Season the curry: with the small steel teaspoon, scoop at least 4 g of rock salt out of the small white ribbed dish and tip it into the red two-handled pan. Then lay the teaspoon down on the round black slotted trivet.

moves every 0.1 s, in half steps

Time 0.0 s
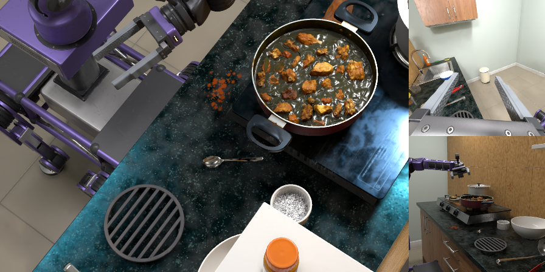C565 R432764406418518445450525583080e450752522

hold
R503506500502500496500
R507514499504500489496
R514528495507498478500
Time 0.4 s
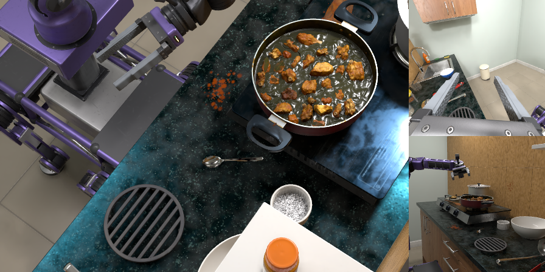C565 R433766405420524446451527583076e450751522

R520540493511498467495
R527554492514496458500
R536566490517496450495
R542574490519496443500
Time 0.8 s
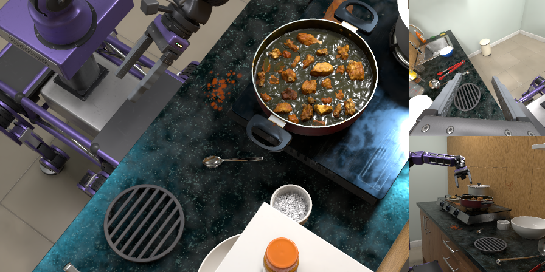C565 R440779403434555448460533585066e443742517

R545578490522498441496e456448459
R547578490525500441500e456450453
R550580491525500441495e454450445
R550582491527500442500e452452439
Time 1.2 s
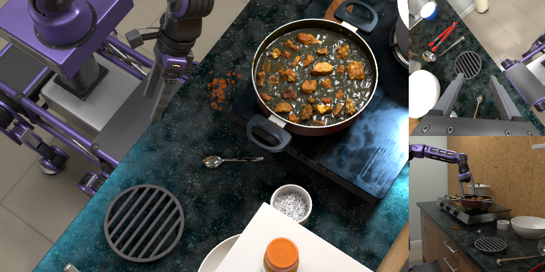C565 R450797401467586461474531591057e434731506

R552584492527502442496e452458430
R553586491528504444500e458466422
R556588491531502444496e469478416
R557588490530502447500e486492414
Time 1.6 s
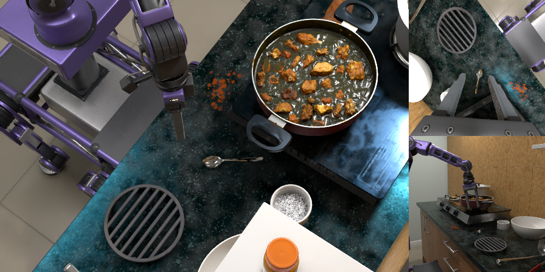C565 R462816399505598482487519597049e427724490

R553588488529504451495e501504414
R546578489526504456500e512512420
R537564491521502463496e516518430
R527548495516500473500
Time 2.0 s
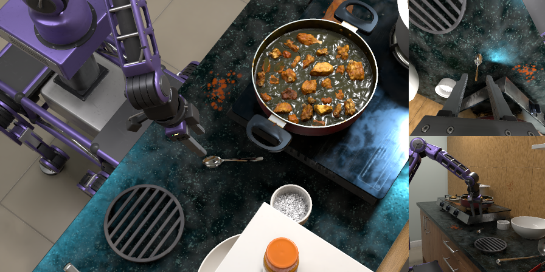C565 R472831397534594499493504600040e429727473

R517534495511500482500
R509520498506500489500
R503508500
hold
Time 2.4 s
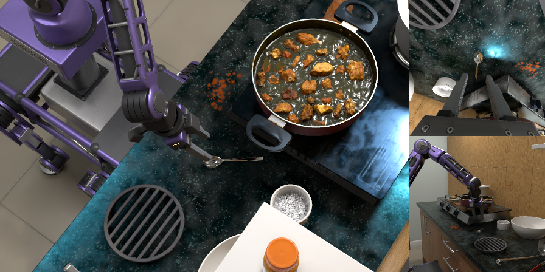C565 R474835396540592503493500600040e431729467

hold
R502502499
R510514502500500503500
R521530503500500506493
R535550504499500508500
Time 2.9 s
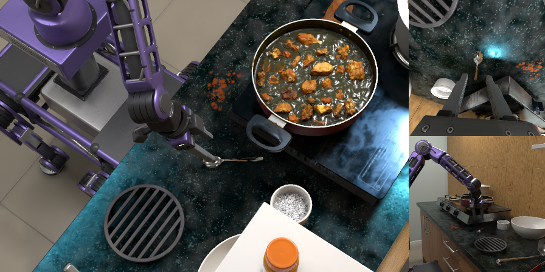C565 R476838397538592503493500600036e433731467

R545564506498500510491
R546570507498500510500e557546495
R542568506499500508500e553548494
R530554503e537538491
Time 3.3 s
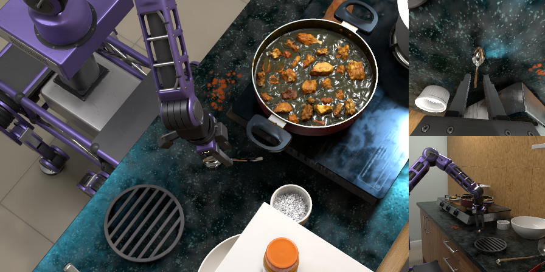C565 R486853398531595502493500600027e445741465

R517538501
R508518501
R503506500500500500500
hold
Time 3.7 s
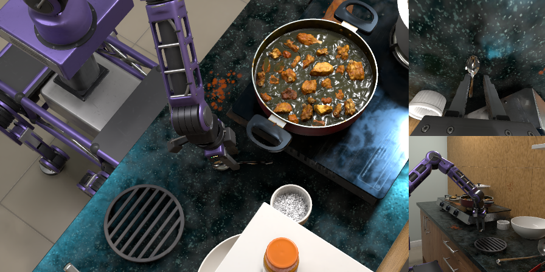C565 R488858398531595502493500600027e448744464

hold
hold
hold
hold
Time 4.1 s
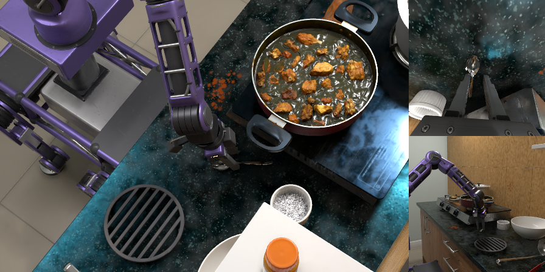C565 R488858398531595502493500600027e448744464

R500484500500500500509
R499466498
R496448495500502497500
R494440490500504494500
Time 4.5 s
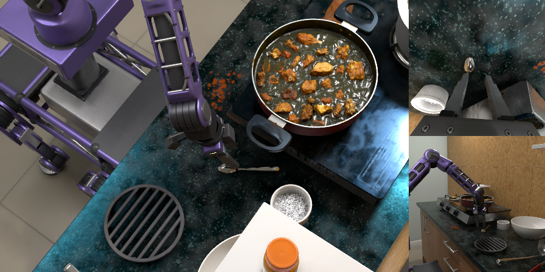C565 R488853398531595502493500600036e445740466

R491448489500504494500
R493466492502504496500e487486506
R498484494
hold
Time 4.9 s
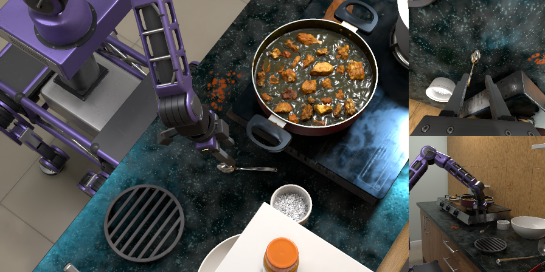C565 R486843396535594501497500600036e442737467

R500500500
R500500500499500498500
R500500500
hold
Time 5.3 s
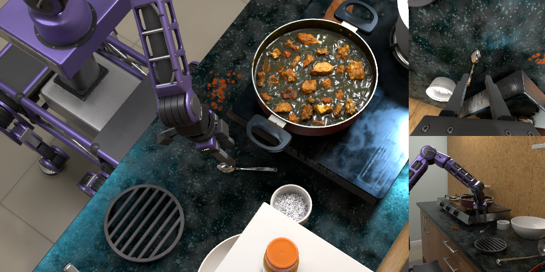C565 R486843396535594501497500600036e441737467

R500500500501500502496
R506502498506502500500
R515504492513502502497
R524506487521502503500
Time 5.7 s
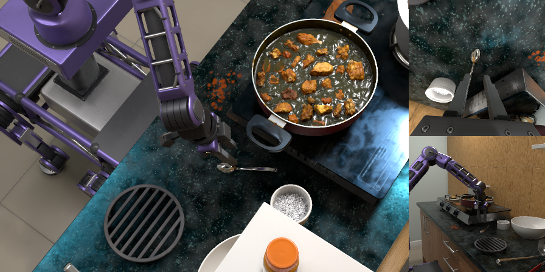C565 R487843395535594504497497600029e443739464

R531510484528504502500
R535512480535506501500
R540512479540506503496
R541510477540506503500
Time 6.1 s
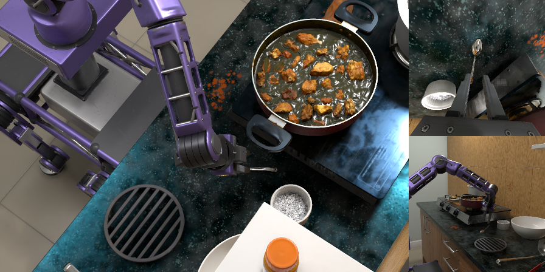C565 R494845392533591524501474597025e449752450

R540510479540506503497
R541510480540508503500
R539514484537506502500
R534522499526504499500
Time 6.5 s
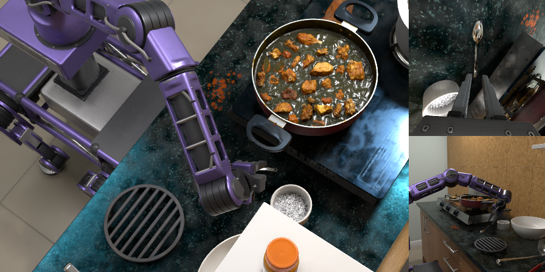C565 R504848387532580551507444583022e449772431

R527530513514502498500
R521528521507502499500
R513524518
R506512510e511502512
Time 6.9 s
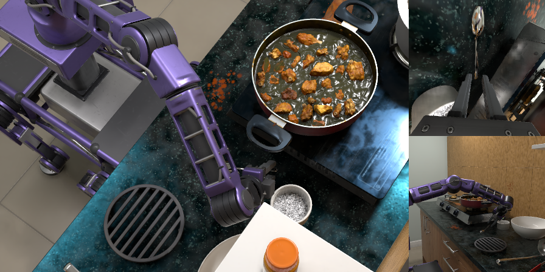C565 R508854390533576556508438578022e450779429

R503502503
hold
R500500500
hold
R501502504
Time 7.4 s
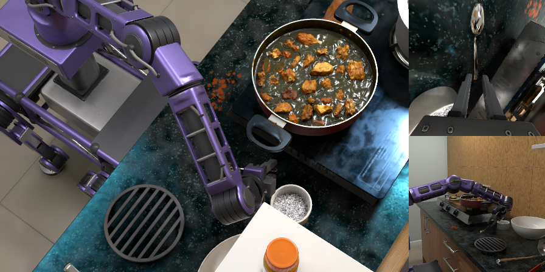C565 R509854391534576556508438578022e451779430

R502504509
R504504510
R504504507
R502504506
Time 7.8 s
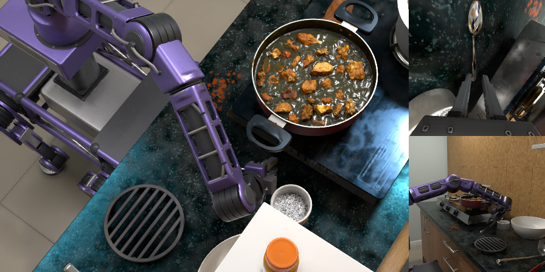C565 R510855392534576556508438578022e451778431

R502506506
R504506505
R500500500
hold
hold
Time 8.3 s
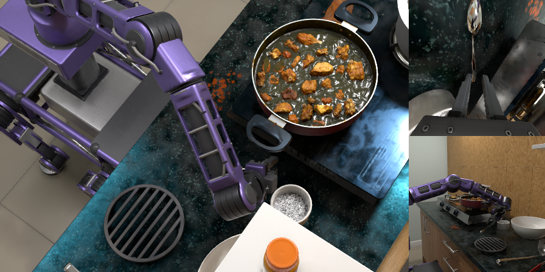C565 R510856393533576556508438578022e452778432

hold
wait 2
R500500500500500500496
hold
R500500500500500500496
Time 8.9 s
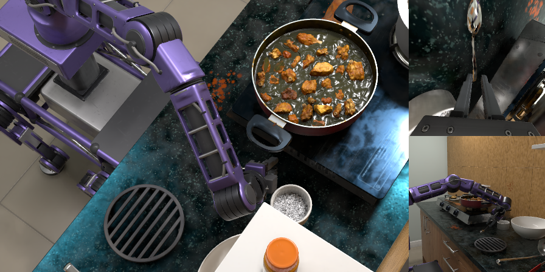C565 R510856393534576556508438578018e452778432

hold
R502500499500500500496
hold
R500500500500500500497
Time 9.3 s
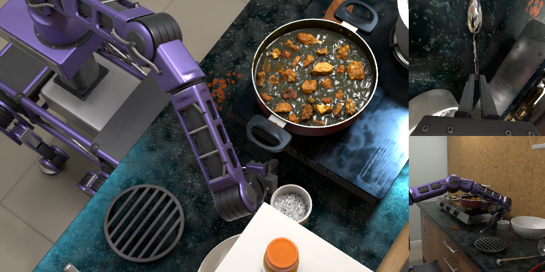C565 R510856393533576556508438578005e452778431

hold
R500500500500500500497
hold
hold
hold
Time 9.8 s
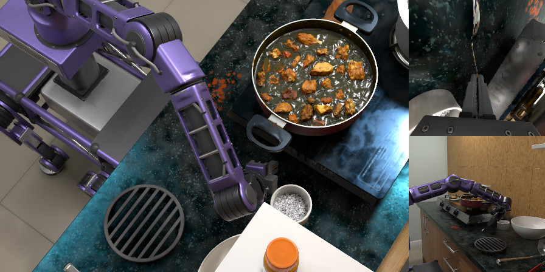C565 R510856393533576556508438578002e452778431

R488494489497500500500
R477486477492500499506
R467480462486500499500
R465478454477498498500
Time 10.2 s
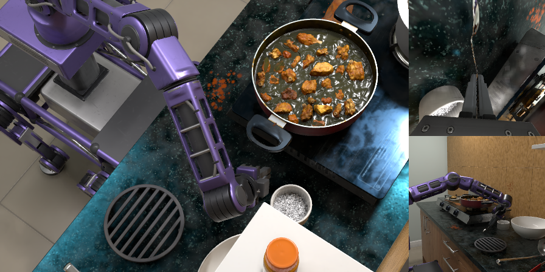C565 R505853387534580550508445583002e450774431

R471484448465494499500
R483492451452490500500
R489498451446488499500e516454555
R489498451446488499500e515458556
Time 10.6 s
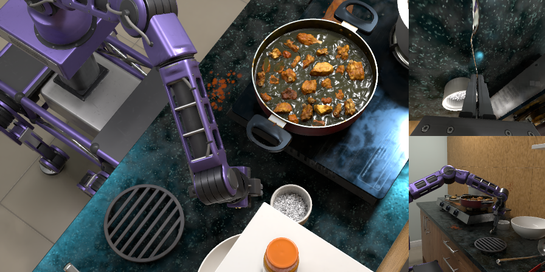C565 R500851376532592522500477597002e451765439

R492498457448490498500e512458556
R492500464449492497500
R497504476451492495500
R501508486455492494500
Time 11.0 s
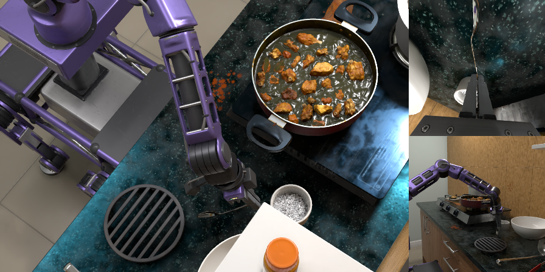C565 R500851369535593489493514599002e452756451

R503510495457492493500
R503512495457492493500
R505510496458494492500e483470520
R503508497462494493500e477472504
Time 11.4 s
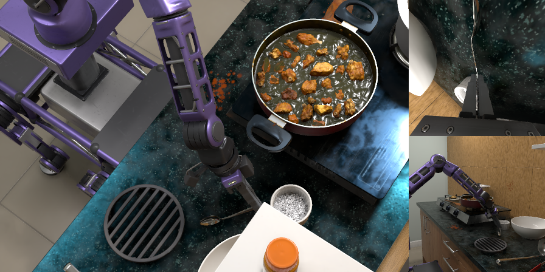C565 R500854368542583463490545589002e450748457

R500504497470494497500e482480497
R497504497480496499500
R499502498489498499500
hold
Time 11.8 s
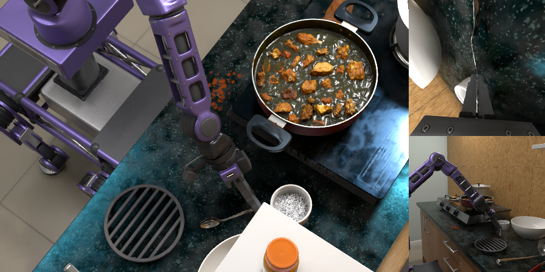C565 R500854367544577453488556582002e448746458

hold
hold
R500504500
R500508500
R500510500
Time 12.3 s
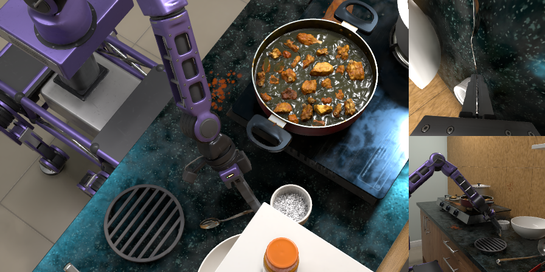C565 R500855367544577454488556582002e448747458

R500508500500500500511
hold
hold
hold
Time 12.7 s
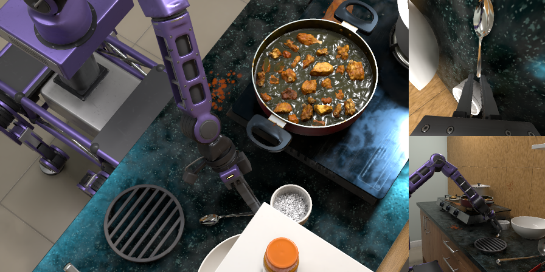C565 R500856367544577454488556582013e449747458

hold
hold
R500498500
R495490507
R486480512503502500503
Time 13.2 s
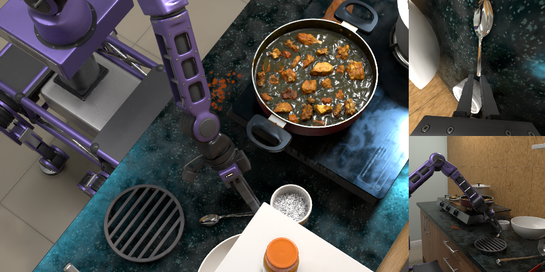C565 R499855368544577454488556582015e448746458

R478474508511502501500
R470476502523502502505e471478488
R463480495532502504500e491498489
R458482492539504505505e502512485
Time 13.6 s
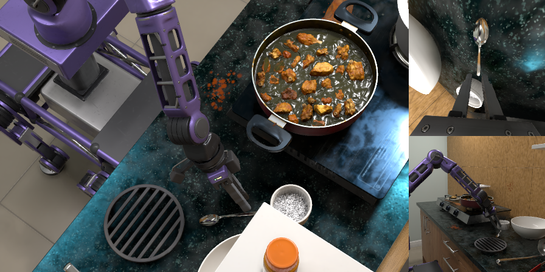C565 R493849368542585468489540591026e443742456

R451482487543504507500
R453482488543504507505
R460484490539504505500
R468486494532504504505
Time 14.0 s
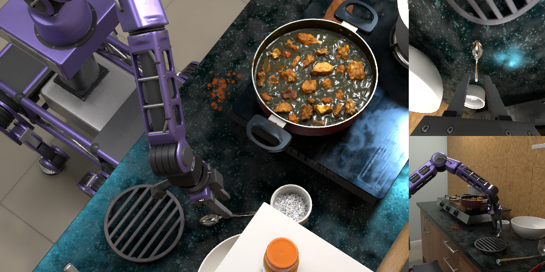C565 R483846366537593494491510599036e443747448

R478488496524502503500
R485492498515502502500
hold
R497500500502500499500
